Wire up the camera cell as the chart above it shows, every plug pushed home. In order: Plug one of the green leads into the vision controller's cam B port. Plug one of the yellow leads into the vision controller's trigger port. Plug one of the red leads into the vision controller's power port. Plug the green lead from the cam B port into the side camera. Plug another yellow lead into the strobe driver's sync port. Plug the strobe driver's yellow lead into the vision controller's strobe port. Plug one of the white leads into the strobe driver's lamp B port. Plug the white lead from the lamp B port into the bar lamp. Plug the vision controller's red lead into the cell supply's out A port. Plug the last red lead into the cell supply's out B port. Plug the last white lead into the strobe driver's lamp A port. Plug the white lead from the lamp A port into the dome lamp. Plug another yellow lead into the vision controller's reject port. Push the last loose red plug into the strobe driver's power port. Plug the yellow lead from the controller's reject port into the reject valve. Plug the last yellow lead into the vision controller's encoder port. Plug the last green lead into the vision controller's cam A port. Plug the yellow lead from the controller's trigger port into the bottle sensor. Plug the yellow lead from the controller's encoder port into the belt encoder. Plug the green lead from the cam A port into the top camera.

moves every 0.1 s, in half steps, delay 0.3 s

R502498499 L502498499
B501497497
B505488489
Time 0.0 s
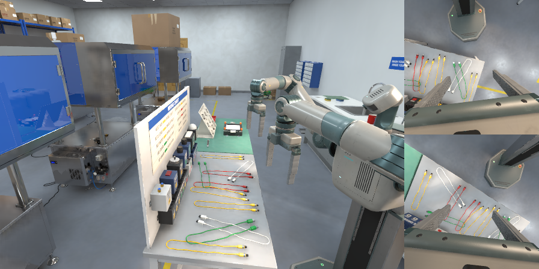C520 R576609556500600500528500404128e643545609 L574608436500600500528500404128e616555363

B510476477
B514465467
B518455458
B520448451
B521443446
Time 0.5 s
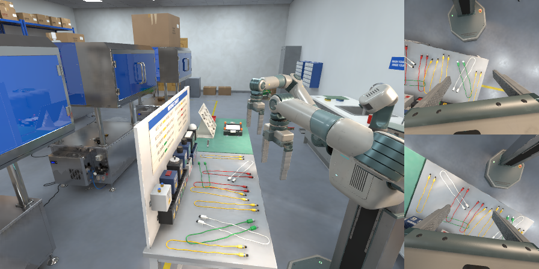C520 R576608566500600500523500403128e644545615 L568608446500600501523501403128e608555371

B522442444
B522442445
B521445448
B519451453
B516460461
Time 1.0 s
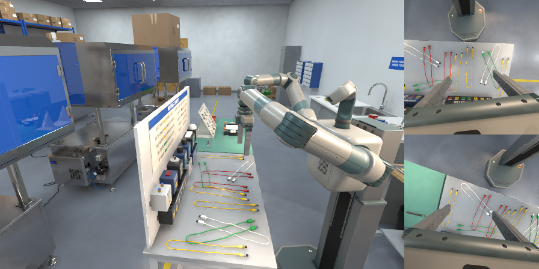C520 R579609617500600499504499400128e655545648 L548608501500600500504500400128e574555415

R505494491 B512469470
B508480481
B503492492
hold
hold
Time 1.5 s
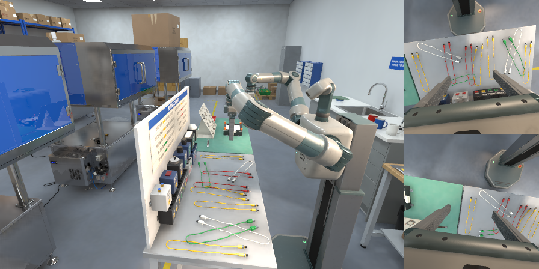C520 R588609653500600499489499401128e670545674 L540608543500600499489499401128e552555457

hold
hold
hold
hold
hold
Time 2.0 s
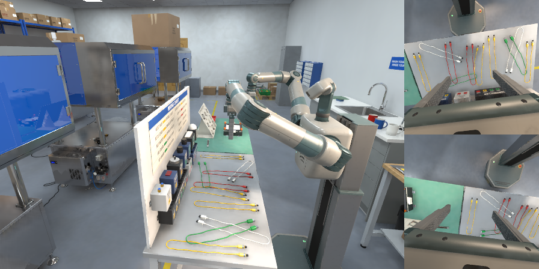C520 R589608653500600500488500401128e671545676 L540608543500600500489500401128e550555460

hold
R503498497
R502500501500502500500
R503502503500504500500 L502500501
R504502501498508499500
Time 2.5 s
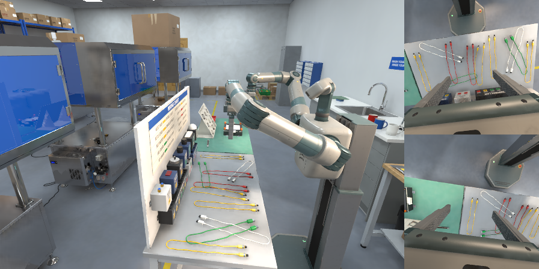C520 R589608654500600500488500401128e671545676 L540608544500600500489500401128e550555461

R506502502498510501500
R508504502498514501500
R509508505498518501500e505518510
R510510507498522501500e505520512
R510512509496526501500e506524514
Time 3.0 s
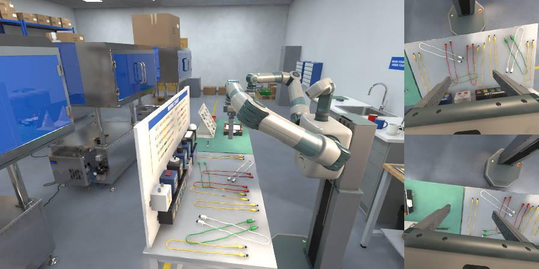C520 R589609655500600499484499401128e671545677 L540608544500600500489500401128e550555461

R510514509496530501500e508524515
R512518508494532500500e511526514
R512520508494536500500e510530515
R512522508494538498500e509534517
R512524510492542498500e509536517
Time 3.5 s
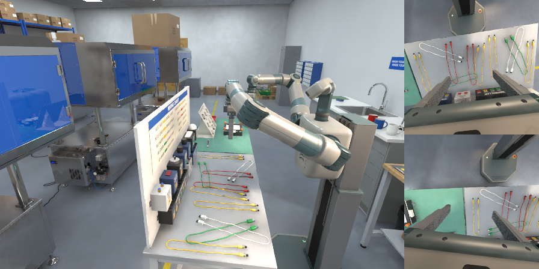C520 R590612657498600496468496405128e674549679 L540608544500600500489500401128e550555461

R512528510492544498500e509540519
R512530508492548498500e511544520
R511532505490550497500e508548521
R512536503489552495500e508550521
R508538500489554495500e505550520
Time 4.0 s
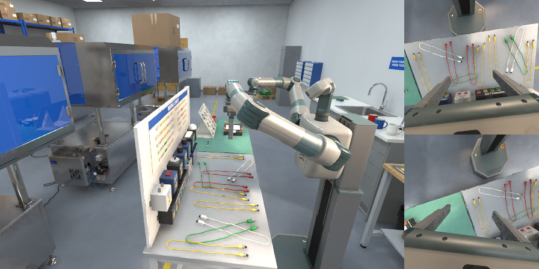C520 R592617659498600491443491418128e677556682 L540608544500600500489500401128e550555461

R506540500490554493500e502554521
R506542495488556492500e500558521
R504544493488558490500e498562522
R501546490486560490500e494564521
R498546485487560488500e489568522
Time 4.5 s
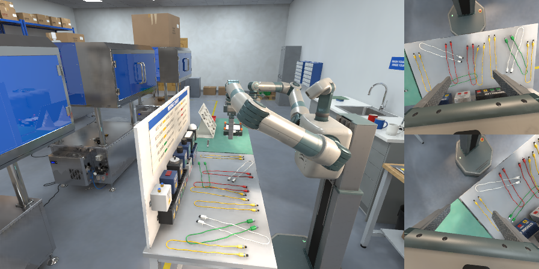C520 R594625660497599485417489445128e679566686 L540608544500600500489500401128e550555461

R495548482487560486500e483570522
R492548477488560484500e479570521
R489548474488560484500e475572520
R486548469489562482500e472574519
R483548466489562480500e466570517
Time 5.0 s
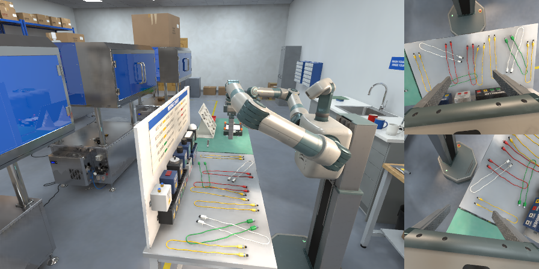C520 R593635658496597477401493485128e679579690 L540608544500600500489500401128e550555461

R482546461489560480500e458570515
R479544458490560478500e455564512
R476542453490560476500e450564513
R475540449493560475500
R474538446493558475500
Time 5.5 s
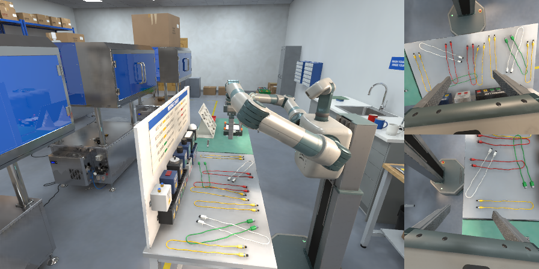C520 R590645652498595470404506527128e673592694 L540608544500600500489500401128e550555461

R473536444495558474500e436554506
R471532442497558474500e433548501 Le499498504
R469530441500556473500e429544502
R470526439502556473500e424538496
R470522439504556474500e421532493
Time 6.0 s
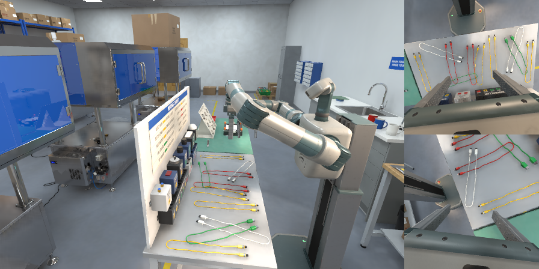C520 R584653642501594465425524562128e663603695 L540608544500600500489500401128e550555461

R471520437505554474500e419524491
R472518438507554475500e418518488
R474516440511554476500e417512486
R473512442513554477500e420506487
R475510443514552479500e421500485
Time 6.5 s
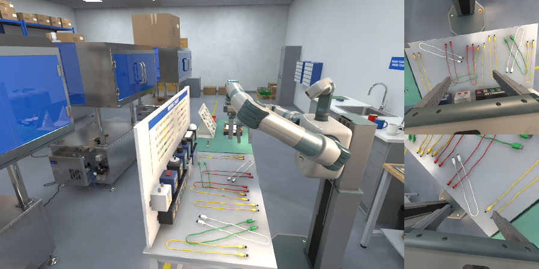C520 R579658631505594465456534583128e649611695 L540608544500600500489500401128e550554461

R477506445516552480500e422494483
R478504448516552482500e423490479
R479502450518552482500e421484477
R480504455519552485500e421480472
R481502457522552488500e424474474
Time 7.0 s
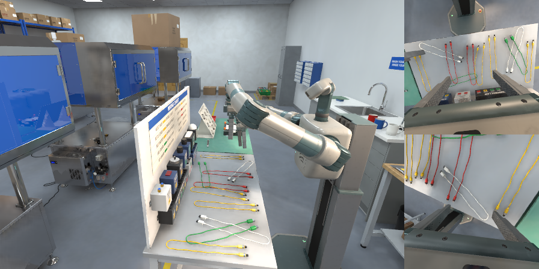C520 R573661619509595471499529596128e633612692 L540608544500600500489500401128e551555461

R480498461524550490500e427470472
R484496464523550492500e429466471
R484496468523548494500e436462469
R485496473524548497500e437462467
R485494475523548499500e439460465
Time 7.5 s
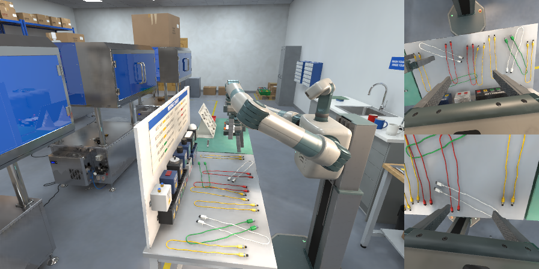C520 R568662611510598482535514593128e618608687 L540608544500600500489500401128e551555461

R485492479523548500500e444458465
R487492481524546503500e448456466
R487492486524544505500e452454465
R489490488524542505500e457452469
R490490491521542506500e462454468
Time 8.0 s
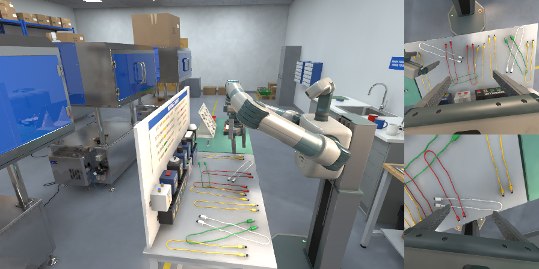C520 R565661606509599495564499577128e606600681 L540608544500600500489500401128e550554461

R489488495521540508500e465456469
R490488497520538510500e469458470
R490488497520536510500e469460470
R492488500518534509500e473460471
R492488500517532511500e475462472
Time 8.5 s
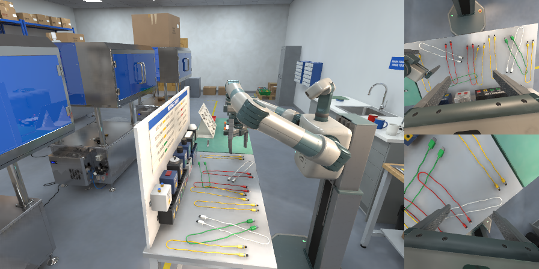C520 R562660604505600508584491554128e598590675 L540608544500600500489500401128e551555461

R491488502516530511500e480464475
R493488502514528510500e484464477
R493488502514524510500e485464479
R495488503512522510500e487470480
R495490503510520509500e489474482
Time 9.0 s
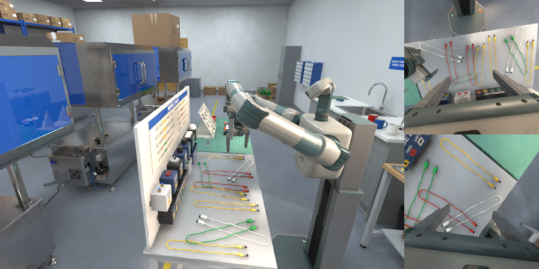C520 R560658604501598519594493532128e593582669 L540608544500600500489500401128e551554461

R495490503510518509500e490478485
R497490503508516509500e492480485
R498492501507512506500
R499492502505510506500
R500494500
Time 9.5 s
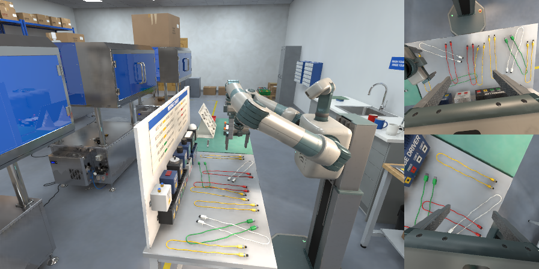C520 R559656605498597526598497517128e591576666 L540608544500600500489500401128e551554461

R500496500503504503500
hold
hold
hold
hold
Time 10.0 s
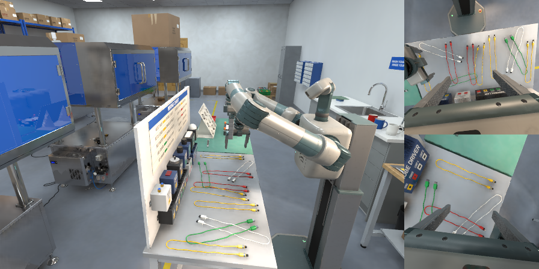C520 R558655606497596529599500512128e590574664 L540608544500600500489500401128e551554461

hold
hold
R506496495
hold
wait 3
R501498498500500500460 L501500490499492502460
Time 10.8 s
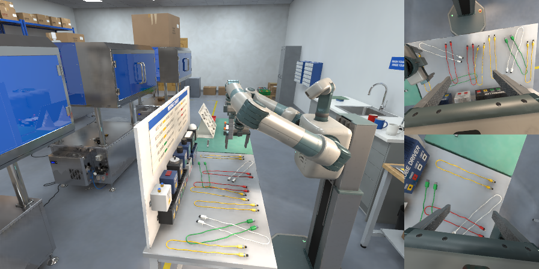C520 R559655606497596529599500512128e590573664 L540608544500600500489500401128e551554461

R501498498500500500460 L497506480501480502460
R502498499500500500460 L493514460501458504460
R501498498500500500460 L488522440502438507460
R490502499502498501460 L483528424503422509460
R473510500505496504481 L479532415505410510460
R444524505509490505500 L477534410507404510482e522498411
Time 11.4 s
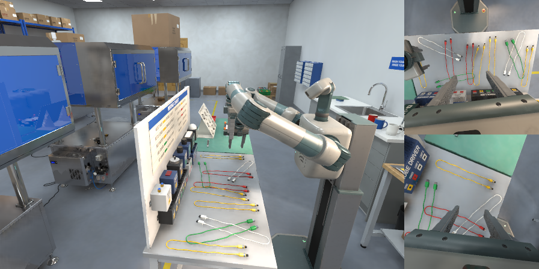C520 R559655606497596529599500512061e590573664 L539610541499600500502500400087e551554459

R414538510513484506500e460520467 L476536405510400509500e527498408
R385552514517478507500e448526456 L476536405510400509500e529500408
R368560517520474510500e441532447 L474536405512400510500e530504411
R359564519524474511500e438538442 L474534405514400510500e532508413
R355566520524472511500e437542438 L474534405514400510500e534512414
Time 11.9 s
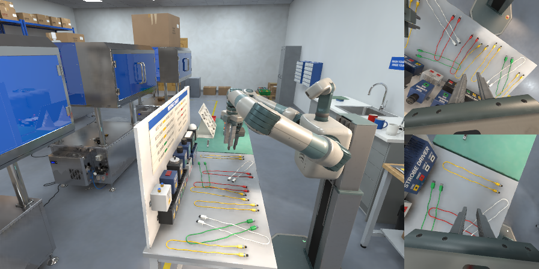C520 R551659607494594532599501516029e586575661 L535616526492600501555505417030e555553442

R352566521526472510500 L476534403516400509500e535516416
R355564520526472510500 L476534405518400509500e535520416
R361560519524474509500 L474534403519400508500e537522417
R374554517522478509500 L476536403521402508500e538526420
R400542514519482508500 L474536403522402509500e540530420
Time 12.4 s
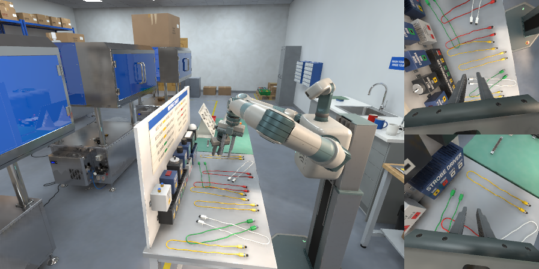C520 R520673611482587545594502535029e574582650 L529624505484599502596516479030e562555424

R431530509513486506500 L476534403522402509500
R461516505 L476534403524402509500
R482506503 L476534403527402508500
R493500502501498502500 L476534403527404508500
L476534403529404508500e549546431
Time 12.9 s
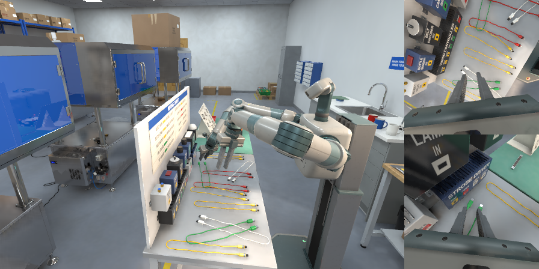C520 R499682614472580554589499546029e565590638 L523631486477597503586519547030e570560407

L477532408529408507500e550542437
L479530415527416506500
L486522433522434504500
L491516452515454505500
L495508474
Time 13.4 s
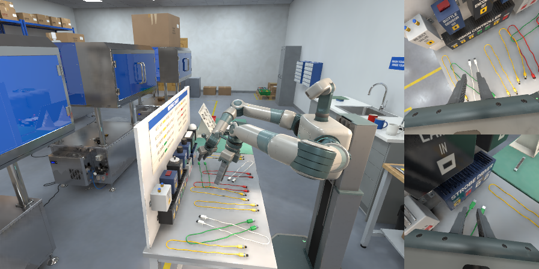C520 R497683614471579554588500548029e564591637 L518638466469595504538508592030e580569392

L499502489503488503500
hold
hold
hold
hold
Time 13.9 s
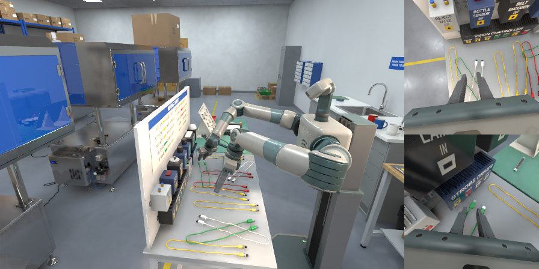C520 R497683614471579554588500548029e565591637 L516641459466594504513500599030e586574385

hold
hold
R503500505 L503496503
L503494503
hold
L503496503
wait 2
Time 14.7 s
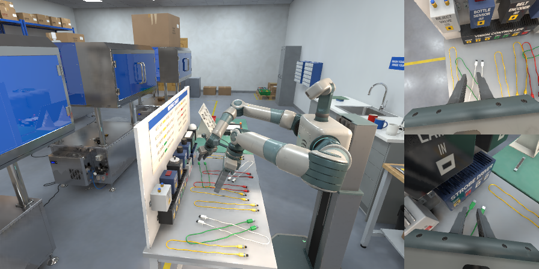C520 R497683614471579554588500548029e565591637 L516641459466594504512500599030e586574385

R497510510
R492524521
R485546535
R480560546500502500500
R481558544
R484546535
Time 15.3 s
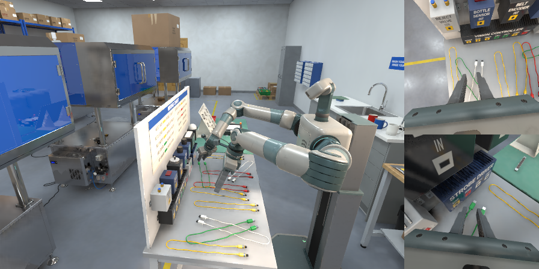C520 R496685616471579554588500548029e565592638 L516641459466594504512500599030e586574385

R492528521
hold
hold
hold
R501498502
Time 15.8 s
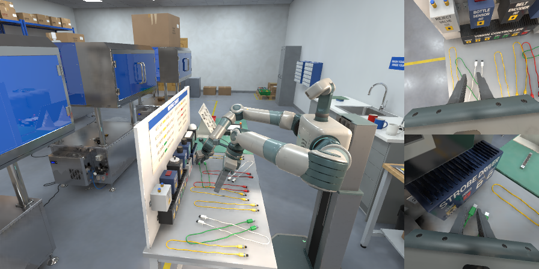C520 R493695623472579554588500547029e565600639 L516641459466594504512500599030e586574385

hold
R501498502500500500471
hold
R502498501
hold
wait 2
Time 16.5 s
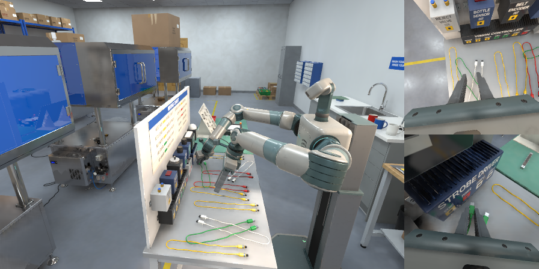C520 R493695623472579555588500547015e565600639 L516641459466594504512500599030e586574385

R506486493
R511470483
R522442461499498502500e498460491
R530416440500494500500
R533394418497484497500
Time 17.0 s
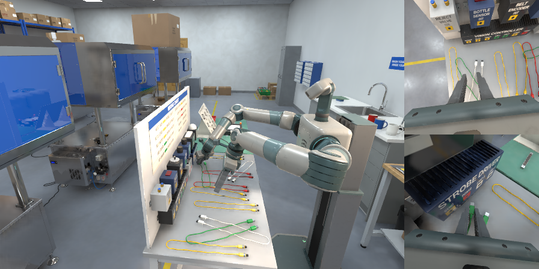C520 R493695623472579554588500547015e565600639 L516641459466594504512500599030e586574385

R531382401495472494500
R526378389494460492500
R520378383492448491500e514418489
R517380378493442494500e516416488
R516380375493438496500
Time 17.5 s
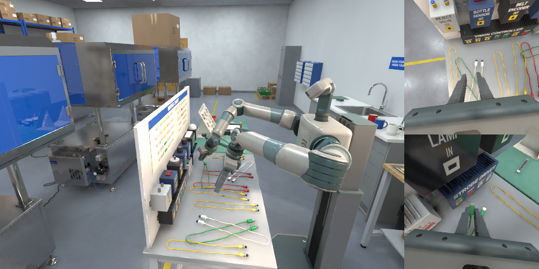C520 R497679610468580551585500553015e565589638 L516641459466594504512500599030e586574385

R516380375496438499500
R516380375498438501500
R514384373499436504500
R515392371500438506500e510442472
R508424365502444509500e495460453
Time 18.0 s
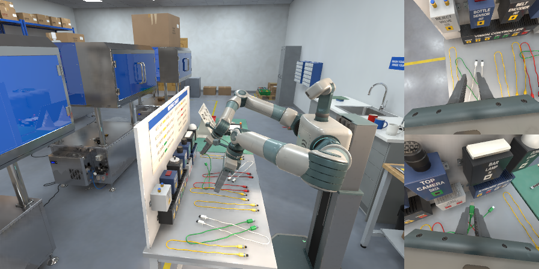C520 R501655586454583533558500581015e568572636 L516641459466594504512500599030e586574385

R503466361503454509500e478482433
R493522360502466507500e457516412
R485568366500478506500
R482600376
R479618386
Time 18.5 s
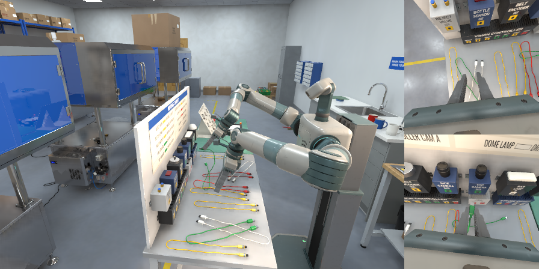C520 R503637560442580513522500598015e569562629 L516641459466594504512500599030e586574385

R480624390499498502500e446590380
R480628392e454594380
R474626398e463598385
R464618410e472602398
R448602437e481592422
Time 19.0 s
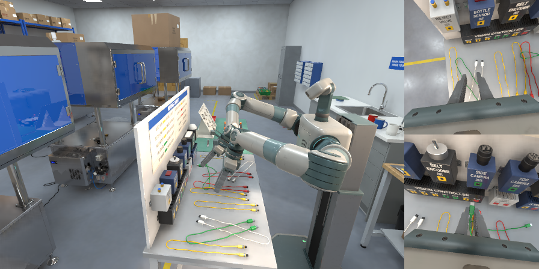C520 R498656534439579508513500599015e558574607 L516641459466594504512500599030e586574385

R438580463e488578442
R437556488e493560467
R448536501e496538478
R465518506e498524491
hold
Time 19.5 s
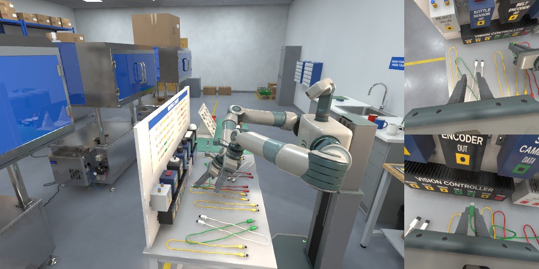C520 R491677518439579508512499599015e552591588 L516641459466594504512500599030e586574385

hold
hold
R501498502
hold
R501498502
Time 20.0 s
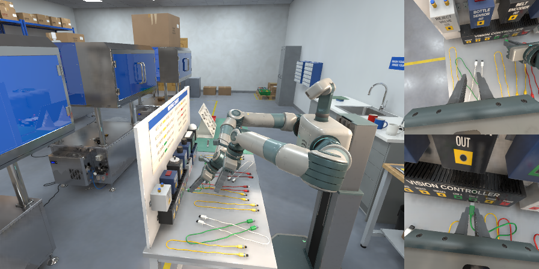C520 R483683517439579508512500599015e552596586 L516641459466594504512500599030e586574385

R495498503
R491498503
R486498504
R486498504
R486498504
R484498504
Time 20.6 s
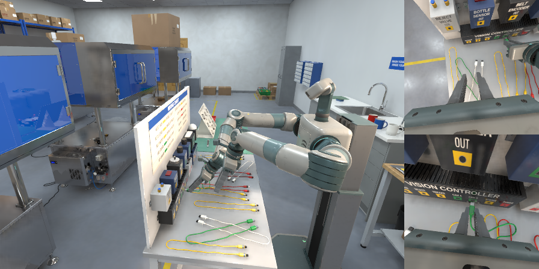C520 R482683518439579508512500599015e552597586 L516641459466594504512500599030e586574385

R480498505
R476496505
R473498507
R476498505
R477498506
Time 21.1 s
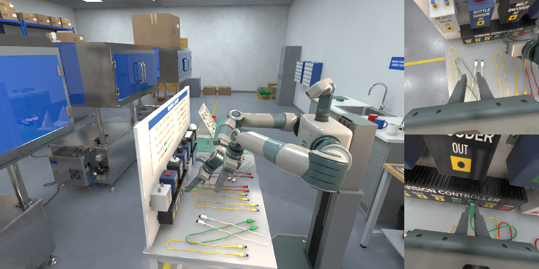C520 R479683518439579508512500599015e552597585 L516641459466594504512500599030e586574385

R484498506499500504500
R493498504
R499498504
R501498502
R503498503
R506498502
